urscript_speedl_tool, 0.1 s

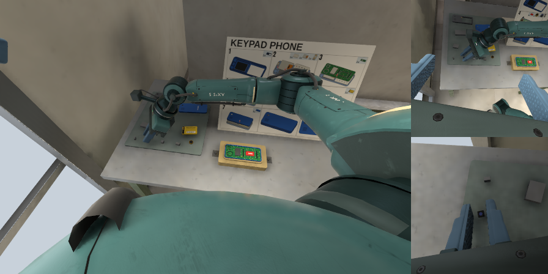R -198 455 358, -58 81 -12, -19 0 98, 18. L -240 68 167, 27 68 68, 94 -3 -35, 110. Base. Head -25 52. Camera 486, 0 79 62, 100 0 0

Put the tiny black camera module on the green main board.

speedl(in_tool([0.000, 0.000, 0.000, 0.00, 0.00, 0.00]), a=5) # right
rq_move(236) # right
speedl(in_tool([0.000, 0.000, 0.000, 0.00, 0.00, 0.00]), a=5) # left
rq_move(0) # left
set_base([0.000, 0.000, 0.00])
set_head([0.00, 0.00])
